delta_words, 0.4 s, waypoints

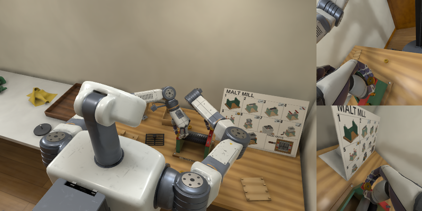R 252 907 917, -1 100 0, 98 1 -20, 17, tips 15 31 124, 23 63 125, 6 63 125, -10 43 56, -22 42 51. L 76 906 877, 1 100 0, -62 1 79, 17, tips 16 -31 124, 24 -64 125, 6 -63 125, -10 -42 56, -22 -42 51. Base. Camera 1780, -2 63 78, 100 3 0

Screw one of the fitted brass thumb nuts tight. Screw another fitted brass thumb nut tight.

R ccw 5 open 4t500497500i500503500m500503500r501500500l500500500 L up 2 ccw 5 open 4t500503500i500497500m500497500r500501501l500500500 B500500500
